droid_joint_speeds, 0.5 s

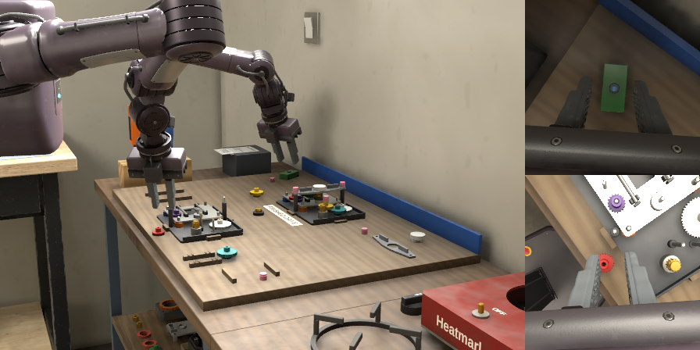R joints 101 22 -112 128 -53 -13 -59, 330 32 89, 12 32 -94, 94 -35 0, 24. L joints 90 33 -114 39 -58 -1 -39, 708 447 75, 33 27 -91, 64 -77 0, 40. Torso joints 727. Base. Camera 222 -1383 487, 21 95 -24, 98 -22 -1

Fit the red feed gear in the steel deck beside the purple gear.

[-0.05, -0.03, -0.03, 0.04, 0.01, -0.09, 0.03, 0.79, 0.00, 0.00, 0.00, 0.01, 0.00, 0.00, 0.00, 0.64, 0.000, 0.000, 0.000, 0.000]
